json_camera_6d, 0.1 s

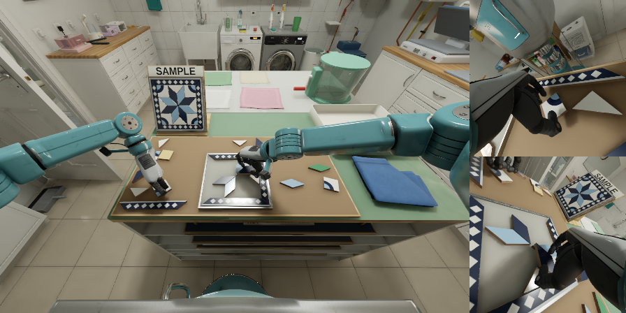R 48 52 579, -2 67 74, -70 -54 47, 17, tips 17 25 107, 17 69 107, 6 44 63. L -258 106 544, 0 66 75, -66 -56 50, 24, tips 16 -20 107, 16 -74 107, 6 -43 74. Base. Head 0 49. Camera 510, 0 -66 -75
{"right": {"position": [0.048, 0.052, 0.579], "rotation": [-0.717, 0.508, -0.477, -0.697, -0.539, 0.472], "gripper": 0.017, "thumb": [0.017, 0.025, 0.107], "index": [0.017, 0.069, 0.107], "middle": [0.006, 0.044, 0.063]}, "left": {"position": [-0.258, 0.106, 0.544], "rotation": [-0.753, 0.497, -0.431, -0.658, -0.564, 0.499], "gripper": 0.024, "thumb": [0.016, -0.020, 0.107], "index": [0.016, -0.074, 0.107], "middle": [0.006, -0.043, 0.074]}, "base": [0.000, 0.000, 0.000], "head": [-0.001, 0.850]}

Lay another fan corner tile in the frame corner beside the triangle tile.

{"right": {"position": [0.045, 0.053, 0.579], "rotation": [-0.710, 0.514, -0.482, -0.704, -0.533, 0.469], "gripper": 0.001, "thumb": [0.018, 0.035, 0.102], "index": [0.019, 0.059, 0.103], "middle": [0.006, 0.044, 0.064]}, "left": {"position": [-0.258, 0.105, 0.544], "rotation": [-0.752, 0.496, -0.433, -0.659, -0.564, 0.497], "gripper": 0.024, "thumb": [0.016, -0.020, 0.107], "index": [0.016, -0.074, 0.107], "middle": [0.007, -0.043, 0.074]}, "base": [0.000, 0.000, 0.000], "head": [-0.004, 0.850]}
